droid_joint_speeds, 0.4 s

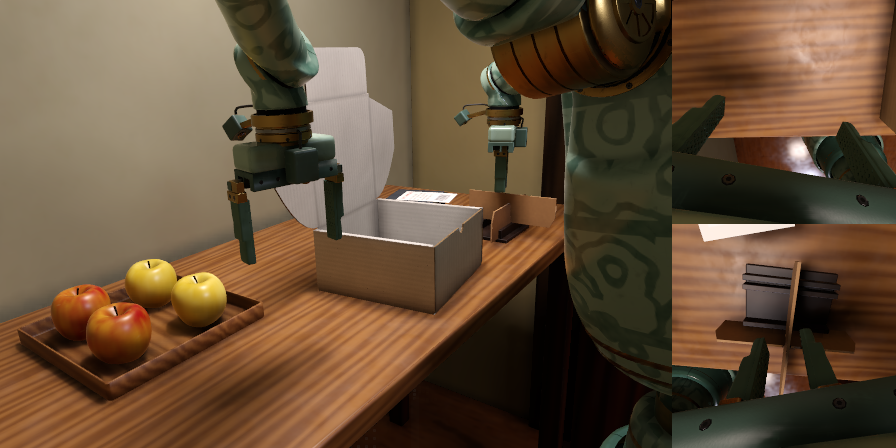R joints 113 41 -120 108 116 -79 53, 472 -199 106, 1 1 -100, 55 -84 0, 32. L joints -3 120 -5 134 119 -67 61, 338 370 157, 0 0 -100, 0 -100 0, 110. Torso joints 295. Base. Camera -177 661 352, 79 -54 -29, -58 -81 -6

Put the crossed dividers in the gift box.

[-0.15, 0.07, 0.20, 0.11, -0.07, -0.16, -1.24, 0.71, 0.00, 0.00, 0.00, 0.00, 0.00, 0.00, 0.00, 0.00, 0.000, 0.000, 0.000, 0.000]
